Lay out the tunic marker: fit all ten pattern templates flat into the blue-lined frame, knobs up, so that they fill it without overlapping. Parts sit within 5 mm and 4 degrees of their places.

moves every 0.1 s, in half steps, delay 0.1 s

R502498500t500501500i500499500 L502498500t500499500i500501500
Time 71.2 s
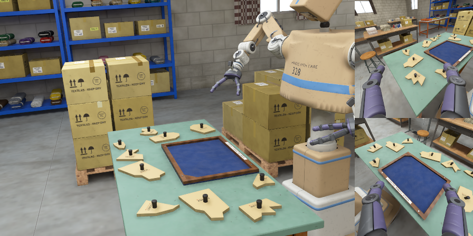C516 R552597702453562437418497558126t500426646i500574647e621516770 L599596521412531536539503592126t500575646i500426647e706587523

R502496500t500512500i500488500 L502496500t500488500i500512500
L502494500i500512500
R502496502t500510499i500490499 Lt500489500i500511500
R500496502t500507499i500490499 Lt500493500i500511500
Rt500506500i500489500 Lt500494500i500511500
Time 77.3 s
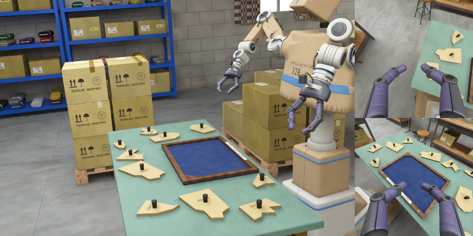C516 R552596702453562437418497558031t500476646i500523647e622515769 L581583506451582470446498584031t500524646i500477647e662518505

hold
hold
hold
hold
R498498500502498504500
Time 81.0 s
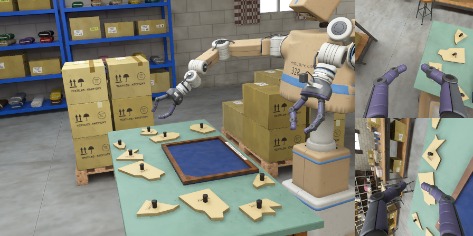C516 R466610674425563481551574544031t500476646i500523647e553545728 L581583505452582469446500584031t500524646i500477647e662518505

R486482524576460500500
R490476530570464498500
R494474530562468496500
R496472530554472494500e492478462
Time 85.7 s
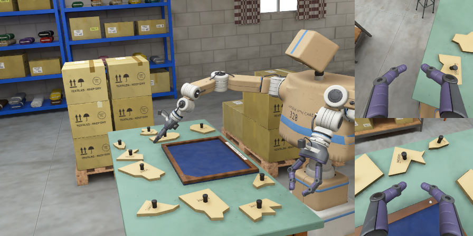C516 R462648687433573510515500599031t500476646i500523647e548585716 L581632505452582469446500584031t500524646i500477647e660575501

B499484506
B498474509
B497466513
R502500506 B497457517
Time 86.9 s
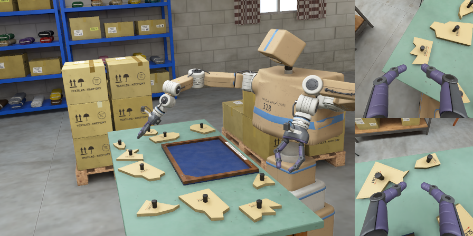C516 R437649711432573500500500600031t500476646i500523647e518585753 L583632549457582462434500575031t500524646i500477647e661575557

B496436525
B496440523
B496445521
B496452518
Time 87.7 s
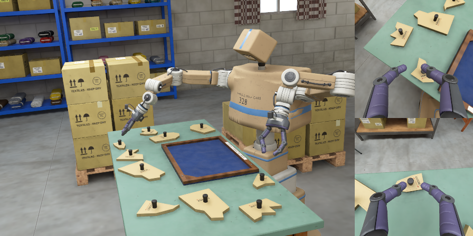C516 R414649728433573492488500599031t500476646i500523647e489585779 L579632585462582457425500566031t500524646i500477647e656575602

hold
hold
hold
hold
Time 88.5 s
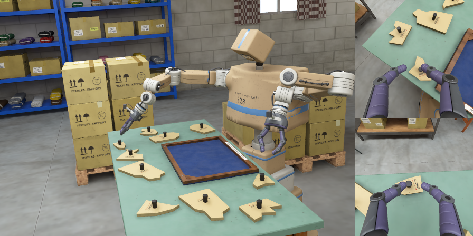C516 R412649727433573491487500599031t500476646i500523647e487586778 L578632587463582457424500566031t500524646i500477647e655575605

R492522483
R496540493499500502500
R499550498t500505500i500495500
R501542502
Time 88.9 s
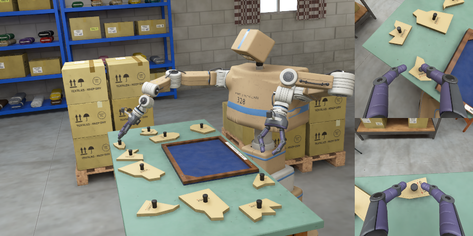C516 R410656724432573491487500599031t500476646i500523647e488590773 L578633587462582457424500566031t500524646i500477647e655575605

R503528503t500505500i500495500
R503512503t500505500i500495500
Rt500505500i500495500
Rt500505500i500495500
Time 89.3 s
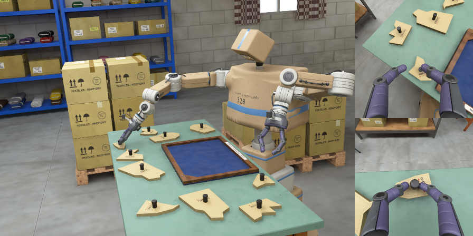C516 R410661724432573491487500599018t500483646i500517647e487593773 L578632587462582457424500566031t500524646i500477647e655575605

Rt500505500i500494500
Rt500502499i500495498
Rt500505498i500491496
Rt500508496i500486494
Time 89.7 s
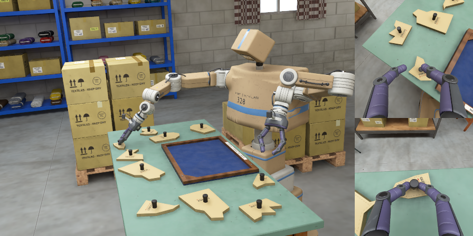C516 R410661724432573491487500599013t500485647i500515647e487593773 L578632587462582457424500566031t500524646i500477647e655575605

Rt500509496i500488495
Rt500510496i500487495
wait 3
R503496503
hold
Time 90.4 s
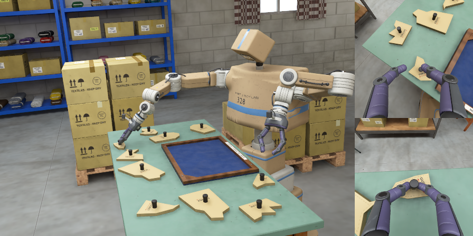C516 R410661724432573491487500599012t500486646i500514647e487593773 L578632587462582457424500566031t500524646i500477647e655575605

hold
hold
R501488502 L495502488498498501500
R504478501 L488508469498496501500e492496500
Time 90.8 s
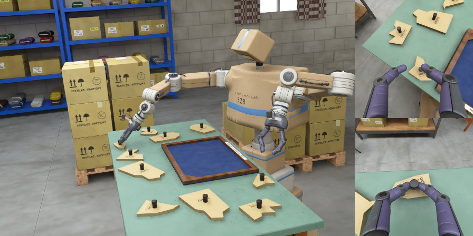C516 R410661724432573491487500599012t500486646i500514647e487593774 L578632587462582457424500565031t500524646i500477647e655575605

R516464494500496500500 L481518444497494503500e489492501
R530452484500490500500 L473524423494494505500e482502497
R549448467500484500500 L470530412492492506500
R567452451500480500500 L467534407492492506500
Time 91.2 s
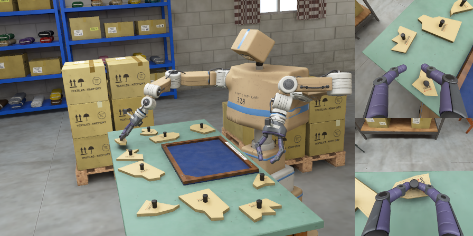C516 R414653721433573488482500598012t500486646i500514647e487589776 L573637573463580453422500562031t500524646i500477647e653575605

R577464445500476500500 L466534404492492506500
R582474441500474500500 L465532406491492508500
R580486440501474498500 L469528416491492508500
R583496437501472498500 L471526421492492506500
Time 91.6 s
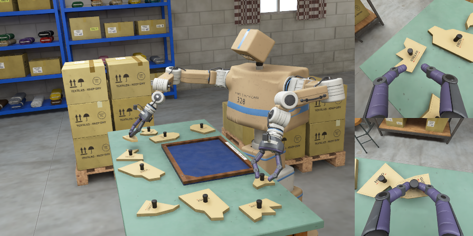C516 R431646708435572476465500594012t500486646i500514647e488583777 L565645552463576447418500557031t500524646i500477647e644580603

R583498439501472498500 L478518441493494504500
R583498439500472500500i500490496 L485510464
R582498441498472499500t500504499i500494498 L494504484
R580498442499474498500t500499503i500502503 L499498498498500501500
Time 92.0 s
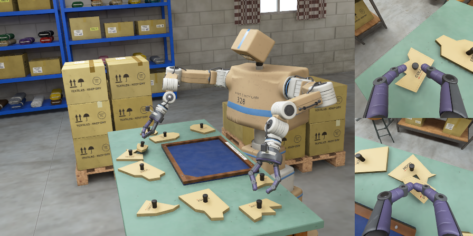C516 R448646694442573463446499584000t500492643i500505644e488582773 L561649540464574443416500554031t500524646i500477647e636584603

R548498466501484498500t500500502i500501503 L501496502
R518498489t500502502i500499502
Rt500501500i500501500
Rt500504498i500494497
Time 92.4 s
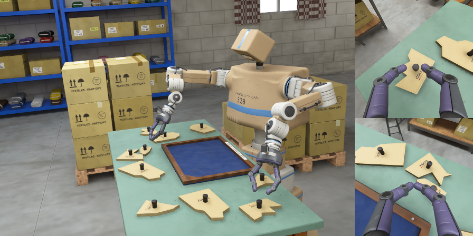C516 R457646687446573458438500578000t500492646i500507647e489582769 L561649540463573443416500554031t500524646i500477647e636584603

Rt500507497i500490496
R501498504500504500500t500503498i500493497 L505492512
R498498508500508500500t500493500i500505500 L510488524502502499500
R494500515500516500500t500485500i500515500 L516482544503504497500
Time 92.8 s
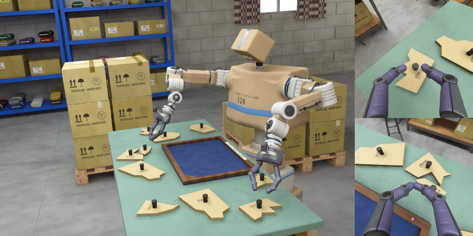C516 R457646687446573459440500580000t500493646i500506646e489582769 L561649541463573443416500554031t500524646i500477647e636584603

R489504522500524500500t500484501i500517501 L521474563505506497500
R487504523500530500500 L526470574505506497500
R485504523499532502500 L528468581506506495500
R484506525500534500500i500503500 L528468583506508495500
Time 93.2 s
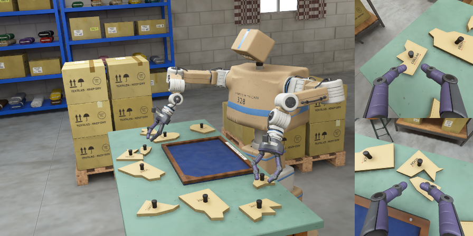C516 R454647691439573470455500589029t500477646i500522647e490582765 L566644555462576446418500558031t500524646i500477647e644581603

R484506525500532500500e516492461 L528468581507508496500
R485504523500530500500e519482464 L528468581508508494500
R487502521500528500500e520484462 L530468582506506493500
R491500518499522502500e515492469 L527470579506506495500e510470509
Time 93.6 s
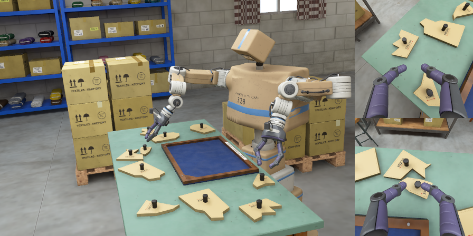C516 R450649696434573484477500597031t500476646i500523647e493581758 L572638572462579452422500562031t500524646i500477647e651578604

R492500512499516502500e511496476 L524472574506506495500e509460513
R496498507500510500500 L520476558506504495500e505462512
R501498504 L513484539506504495500e502474509
L508492523503502497500
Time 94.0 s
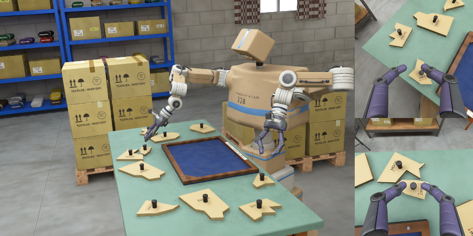C516 R448649698432573491488500599031t500476646i500524647e496579753 L577633586462581456424500565031t500524646i500477647e655571607

hold
hold
hold
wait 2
R499498504 L498494506
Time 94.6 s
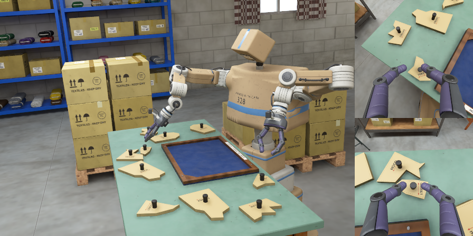C516 R449650698432573492488500599031t500476646i500524647e496579753 L578633587462582457425500566031t500524646i500477647e655569607

hold
L501496504
hold
hold
R499498504
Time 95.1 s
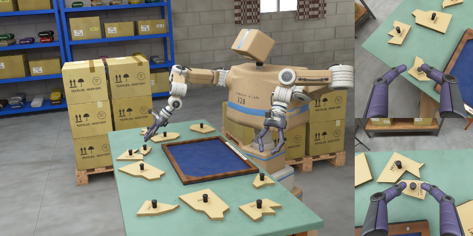C516 R448650698432573492488500599031t500476646i500524647e496579753 L578633588462582457425500566031t500524646i500477647e655569607

R497500503e502498499
R495508503e505498491
R496520501e505504489
R496536501
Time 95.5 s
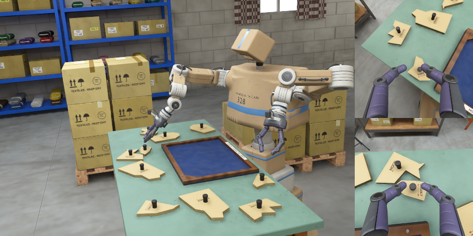C516 R447652698432573492488500599031t500476646i500524647e497579752 L578633588462582457425500566031t500524646i500477647e655569607

R496546501t500506500i500495500
R495540503
R497526503t500506500i500495500
R499512502t500506500i500495500
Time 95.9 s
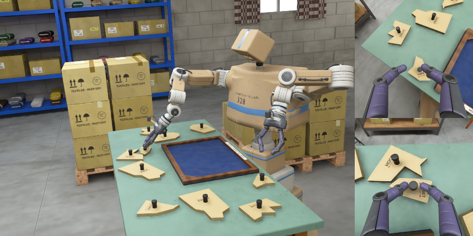C516 R446661698432573492488500599021t500481646i500519647e496584751 L578633588462582457425500566031t500524646i500477647e655569607

Rt500506500i500495500
Rt500506500i500495500
Rt500502500i500499500
Rt500504498i500494498
Rt500507496i500489495
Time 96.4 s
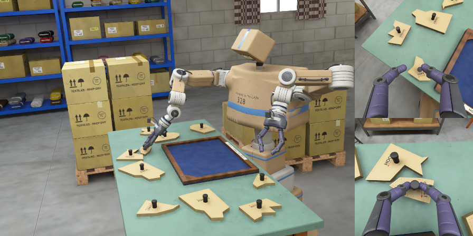C516 R446661698432573492488500599014t500486647i500517647e496584751 L578633588462582457425500566031t500524646i500477647e655569607

Rt500509496i500486494
hold
R501496504 L499496502
R501488504 L496500493
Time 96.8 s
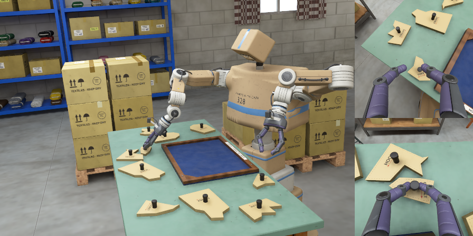C516 R446661698432573492488500599012t500487646i500515646e496584751 L578633588462582457425500566031t500524646i500477647e655569607

R503478503 L492506479498498501500
R509464497500494500500 L483514458497496503500
R520454489500488500500 L478520439494494505500
R534450477500480500500 L475524428494492505500
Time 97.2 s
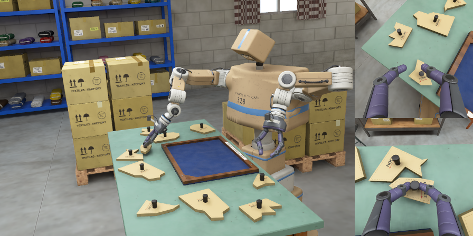C516 R447657698432573490486500599012t500487646i500515646e496582752 L575635582462581456424500565031t500524646i500477647e653571606

R544452469500472500500 L474524426494492505500
R551462463500466500500 L473524423492494506500
R553474461500464500500 L471526423492494506500
R554486460500466500500 L473524423492492506500e458518494
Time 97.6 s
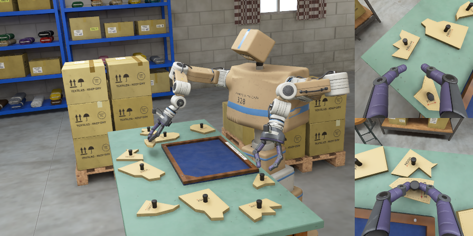C516 R455648690435573477467500594012t500487646i500515646e496575755 L570641565463579451420500560031t500524646i500477647e648575605

R554494460501464498500 L473524423492492506500e453514497
R556498460501464498500 L473522429492494506500
R553498461498464499500 L474520438493496504500
R554496460498464499500 L483514453495496503500
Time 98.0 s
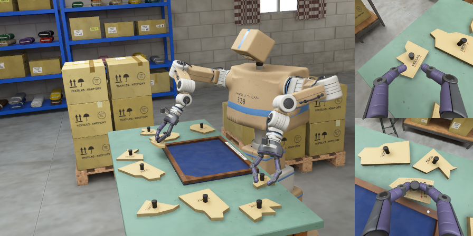C516 R469647679445573460441499581012t500487646i500515646e496573756 L563648547463575445417500556031t500524646i500477647e638580604

R554498460500464500500 L488506469495496503500
R553498461500464500500 L495500488
R553496461498464499500
R552496459499464498500
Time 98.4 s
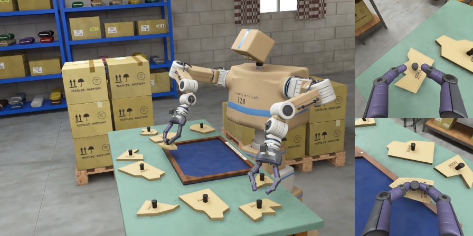C516 R479646671455573448423499564012t500487646i500515646e496574756 L561650541464573443416500554031t500524646i500477647e635581604

R552498459501464498500
R552498459500464500500
R552496459498464499500
R552496459498464499500
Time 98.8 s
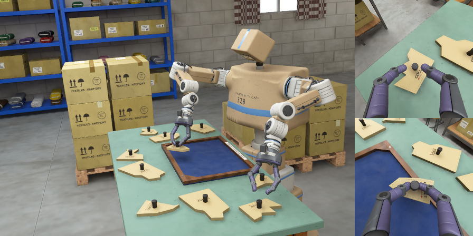C516 R491647661471573438409499542012t500487646i500515646e497575754 L561650541463573442416500554031t500524646i500477647e635581604

R552496459498464499500
R552498459498464499500
R552498457500464500500
R552496457500464500500
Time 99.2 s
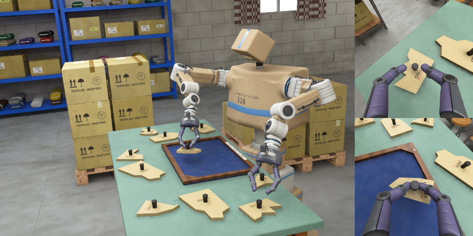C516 R502647651489573432401500516012t500487646i500515646e498577750 L561650541463573442416500554031t500524646i500477647e635581604

R552498459498464499500
R546506464498468499500
R541514466500472500500
R533526474500478500500
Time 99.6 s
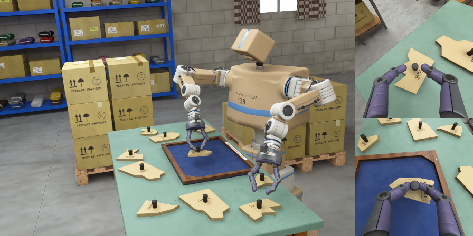C516 R513647641507573432400500490012t500487646i500515646e502579743 L561650541463573442416500554031t500524646i500477647e635581604

R521534485498486499500e519522472
R510528495e513510483
R504516501500498500500
R501506504
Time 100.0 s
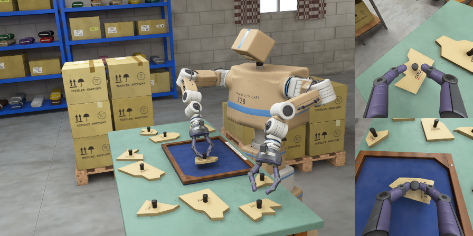C516 R519654637515573433402500478012t500487646i500515646e506583737 L561650541463573442416500554031t500524646i500477647e635581604

hold
hold
R501498504
hold
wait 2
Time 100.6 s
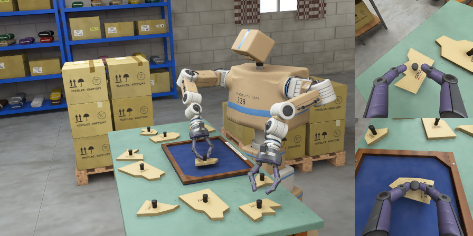C516 R519655637515573434402500478012t500487646i500515646e506583737 L561650541463573442416500554031t500524646i500477647e635581604

hold
R498498501
R495500503
R495500503
R497500503
R501504502
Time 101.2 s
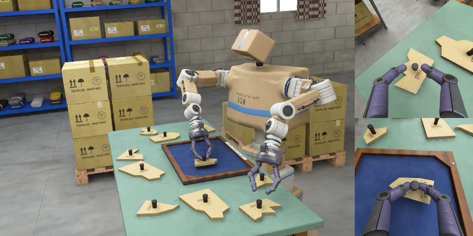C516 R518656637515573434402500478012t500487646i500515646e506584737 L561650541463573442416500554031t500524646i500477647e635581604

R501506502
R501506504
R501506504
R501508504
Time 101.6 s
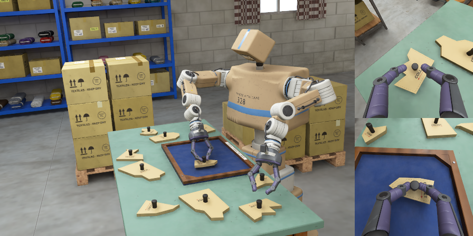C516 R518657637515573433402500478012t500487646i500515646e507585737 L561650541463573442416500554031t500524646i500477647e635581604

R501508504
R499506504
R499504502
hold
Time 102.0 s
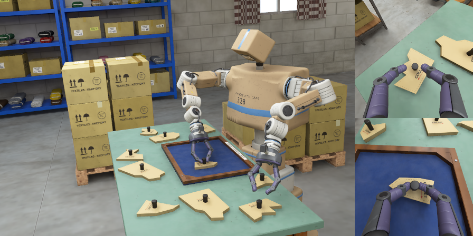C516 R518660637515573434402500478012t500487646i500515646e506586736 L561650541463573442416500554031t500524646i500477647e635581604

hold
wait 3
R501498504t500506498i500491497 L499496502
Rt500502499i500497499 L498498501
Rt500499500i500501500 L496506501
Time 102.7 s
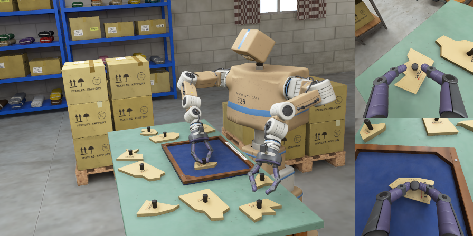C516 R518660637515573433402500478012t500487646i500515646e507587736 L560650541463573442416500554031t500524646i500477647e634581604

Rt500496500i500503500 L494518498
Rt500493500i500505500 L495534496
R501494502t500489500i500509500 L495544496t500495500i500505500
R501484502t500493500i500506500 L496538499
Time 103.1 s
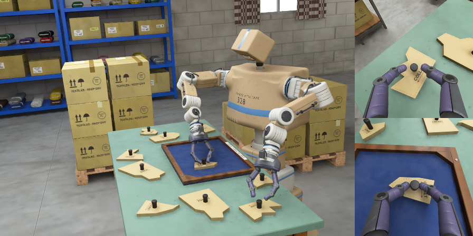C516 R518660637515573434402500478025t500479646i500521646e507586736 L559657539464573442416500554029t500523646i500477647e631586604

R501476504i500503500 L498522501t500495500i500505500
R501462504 L499508502t500495500i500505500
R501454504 Lt500495500i500505500
R501458502 Lt500495500i500505500
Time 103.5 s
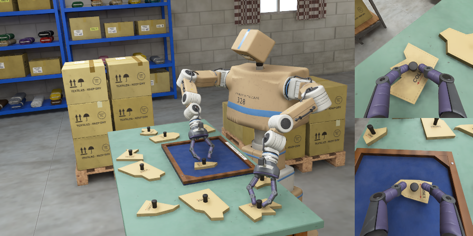C516 R518654637515573433402500478032t500476646i500524646e506584737 L558661539464573442416500554018t500517646i500483647e630588604

R501472502 Lt500495500i500506500
R501486502 Lt500497499i500504498
Lt500495497i500509496
Lt500492496i500514494
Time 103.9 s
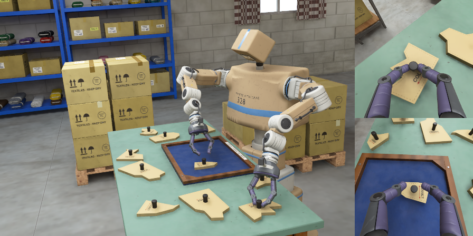C516 R518650637515573434402500478032t500476646i500524646e507580738 L558661539463573442416500554013t500514646i500485647e630588604

R501496504
Lt500491497
hold
L501494504
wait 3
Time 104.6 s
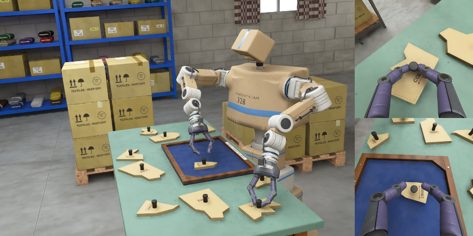C516 R518650637515573434402500478032t500476646i500524646e507580738 L558661539463573442416500554012t500514646i500486646e630588604

R495498517500504500500 L501486504
R487496538500506500500 L500474506
R475496564502512501500 L500460521500504500500
R469498583502516501500 L497450537500510500500
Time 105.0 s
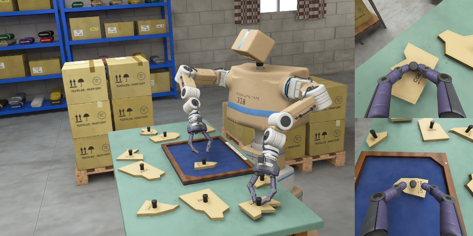C516 R515649642512573433402500481032t500476646i500524646e504579741 L558658539463573443416500554012t500514646i500486646e630587604

R465496596504518501500 L496446562500518500500
R462498599504520499500 L494450584500524500500
R462498599504520499500 L491462593500528500500
R462498599504520499500 L490476597500530500500
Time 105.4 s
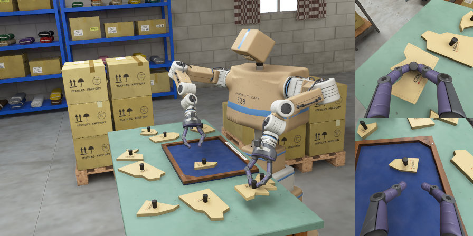C516 R506649665501575434400500498032t500476646i500524646e494574761 L556647556454573449426500568012t500514646i500486646e641580603

R460498601504520499500 L489486601502530499500
R461498603504520499500e487484580 L490494603502530499500
R461498603506520500500e491488579 L488498603500532500500
R462498599504518499500e495494580 L489498601500532500500
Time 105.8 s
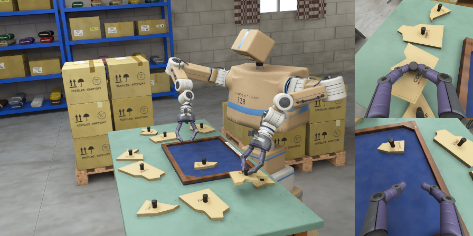C516 R498649686492577437401500513032t500476646i500524646e491571780 L554646578444573461443501582012t500514646i500486646e646579604

R460498599504520499500e498500585 L488498603502530501500
R460498601504520499500e504504587 L489496601502530501500
R460500601504520499500e506518592 L489498601502532501500
R460498599504520499500e511530591 L490498599501532498500
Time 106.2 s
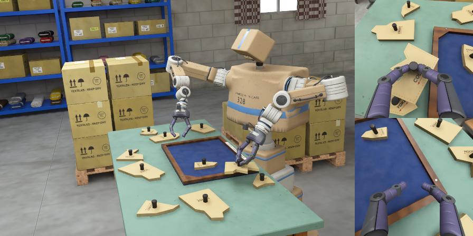C516 R490649705484578440403500526032t500476646i500524646e491571795 L551646597437573473461500592012t500514646i500486646e647578604

R460498599504520499500 L490498599501530498500e479488502
R460498599504520499500e524534588 L490496599502530501500e474488503
R461498597504520499500e529538584 L490496599502530501500
R460498599505522497500e535542579 L490498599500530500500
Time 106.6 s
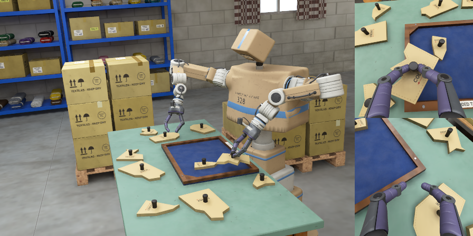C516 R480650730475580445409500541032t500476646i500524646e497580821 L548646622432573490486500599012t500514646i500486646e642576604

R465498592505520497500e537536567 L490498597500530500500
R467498582504518499500 L490498599502530501500
R476496562504512501500 L490496597502530501500
R484496539504508501500 L489496595500530500500
